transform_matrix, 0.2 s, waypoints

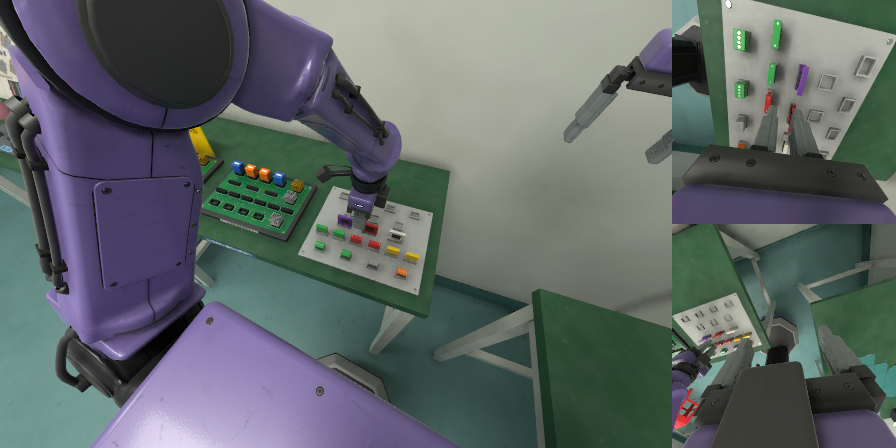R 570 -187 320, 0 0 -100, 0 -100 0, 94. L 448 138 72, 0 1 -100, 99 12 0, 21. Camera 114 33 541, 51 27 -82, 46 -89 0
right matrix: 1.000 0.000 0.001 0.570 0.000 -1.000 -0.001 -0.187 0.001 0.001 -1.000 0.320; gripper: 0.094
left matrix: -0.116 0.993 -0.004 0.448 0.993 0.116 0.009 0.138 0.010 -0.003 -1.000 0.072; gripper: 0.021

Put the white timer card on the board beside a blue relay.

right matrix: 1.000 0.000 0.000 0.570 0.000 -1.000 0.000 -0.187 0.000 0.000 -1.000 0.320
left matrix: -0.117 0.993 -0.002 0.468 0.993 0.117 -0.001 0.076 0.000 -0.002 -1.000 0.071
